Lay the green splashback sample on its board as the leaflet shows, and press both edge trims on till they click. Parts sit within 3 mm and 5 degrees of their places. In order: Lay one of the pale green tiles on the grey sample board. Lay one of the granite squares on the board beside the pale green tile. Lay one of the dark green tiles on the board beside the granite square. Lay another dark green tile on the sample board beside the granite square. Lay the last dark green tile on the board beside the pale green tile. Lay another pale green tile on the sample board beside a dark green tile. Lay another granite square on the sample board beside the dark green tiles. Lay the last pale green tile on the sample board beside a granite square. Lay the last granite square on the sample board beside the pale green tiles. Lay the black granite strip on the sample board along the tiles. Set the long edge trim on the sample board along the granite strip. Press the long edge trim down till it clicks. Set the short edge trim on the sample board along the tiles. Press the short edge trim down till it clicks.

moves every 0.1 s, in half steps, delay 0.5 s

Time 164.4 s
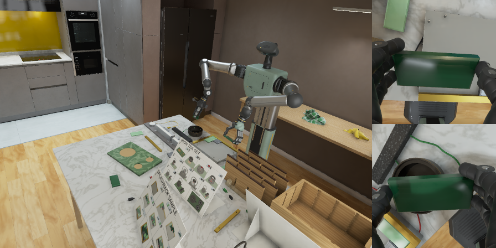C529 R539738724462591482518526595098t500439645i523537646m500555646r477554646e557641804 L598731622459589481439489578098t500560645i523458647m500445646r477445647e680637591

L502524512506500475500
L503522509508500474500
L501520510507500477500
L501520510506500479500
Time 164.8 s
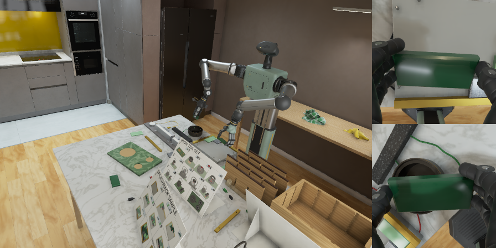C529 R539738724462591482518526595098t500439645i523537646m500555646r477554646e557641804 L589743632467594489442489581098t500560645i523458647m500445646r477445647e666644597

Rm500484501 L503516509505500484500
L504510505504500488500
hold
hold
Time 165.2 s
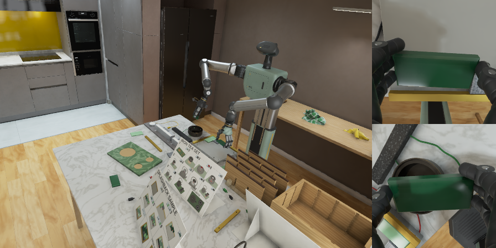C529 R539738724462591482518526595098t500439645i523537646m500555646r477554646e557641804 L589750635486599495441496581098t500560645i523458647m500445646r477445647e656646603

L504498501500500500500
hold
L505498503
L515504512
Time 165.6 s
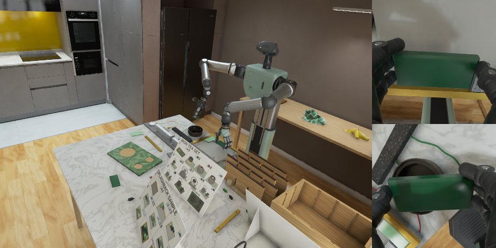C529 R539738724462591482518526595098t500439645i523537646m500555646r477554646e557641804 L589754637499600499441500580098t500560645i523458647m500445646r477445647e649649608

L527512523500502500500
L535518528
L535522528
L523524520e499512503
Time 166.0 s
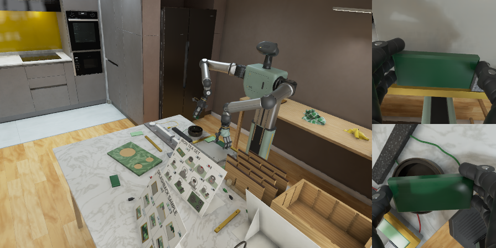C529 R539738724462591482518526595098t500439645i523537646m500555647r477554646e557641804 L589754638499600499441501581098t500560645i523458647m500445646r477445647e649649609

L514526510
L508522504
L508518504
L509512503500502500500
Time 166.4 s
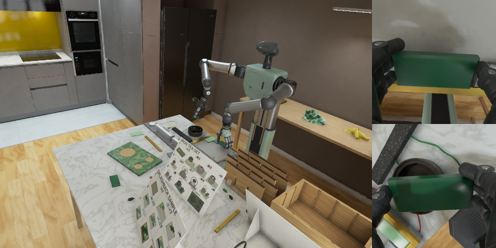C529 R539738724462591482518526595098t500439645i523537646m500555647r477554646e557641804 L593756641500600499441501581098t500560645i523458647m500445646r477445647e650651608

L510506505
hold
L504500501
hold
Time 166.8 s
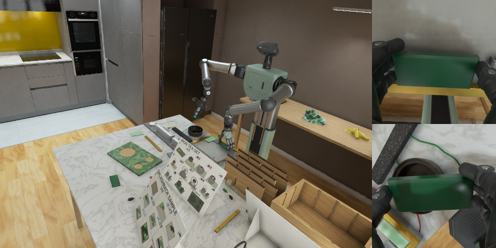C529 R539738724462591482518526595098t500439645i523537646m500555647r477554646e557642804 L597763645500600499441501581098t500560645i523458647m500445646r477445647e650654608

hold
hold
hold
L504496499
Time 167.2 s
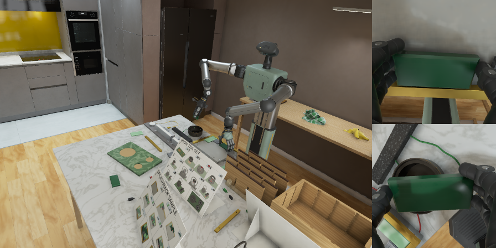C529 R539738724462591482518526595098t500439645i523537646m500555647r477554646e557642804 L598765646500600499442501582098t500560645i523458647m500445646r477445647e650655609

L505496496
hold
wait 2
Lt500489501m500510501r500509501
Lt500499500m500501500r500501500
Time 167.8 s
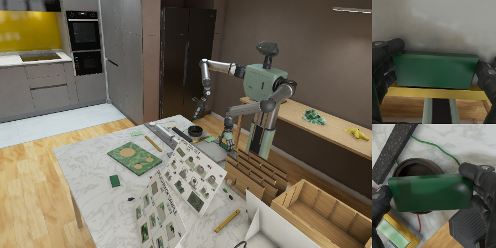C529 R539738724462591482518526595098t500439645i523537646m500555647r477554646e557642804 L598765645500600499442501582098t500560645i523458647m500445646r477445647e650655609

Lt500501500i500499500m500499500r500499500
hold
Lt500500501i500498500m500499500r500499500
L504500499t500501500i500498500m500499500r500499500
Lt500504500i500495500m500496500r500496500
Lt500505500i500488500m500493500r500493500
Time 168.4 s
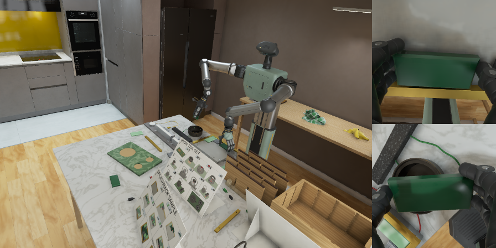C529 R539738724462591482518526595098t500439645i523537646m500555647r477554646e557642804 L598765645500600499442501582100t500562644i523458647m500444646r477444647e650655608

Lt500506500i500482500m500490500r500490500
Lt500502500i500484500m500493500r500493500
Li500490499m500498500r500498500
L503498501t500498500m500502500
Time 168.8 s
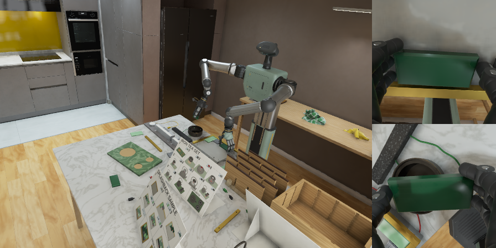C529 R539738724462591482518526595098t500439645i523537646m500555647r477554646e557642804 L598765645500600499442501582103t500563645i523456647m500443646r477443647e650655608

Lr500502500
hold
hold
hold
